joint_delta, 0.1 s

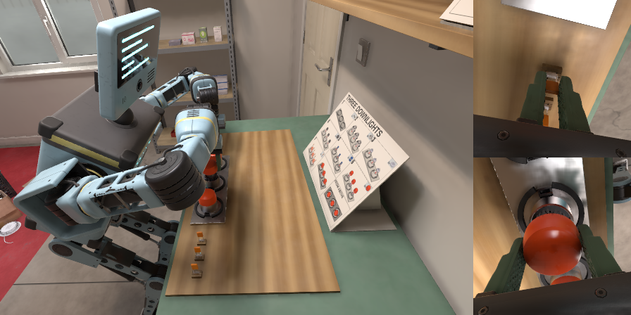R joints 144 17 -91 111 109 -85 4, 397 -1 100, 0 5 -100, -100 0 0, 57. L joints 141 61 -95 133 -78 92 -18, 387 245 56, -1 1 -100, -100 0 1, 15. Torso joints 287. Base. Camera 552 -724 643, -6 82 -57, 100 2 -8

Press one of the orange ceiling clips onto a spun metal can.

R502499494500500505499490 L500500500500498500500486
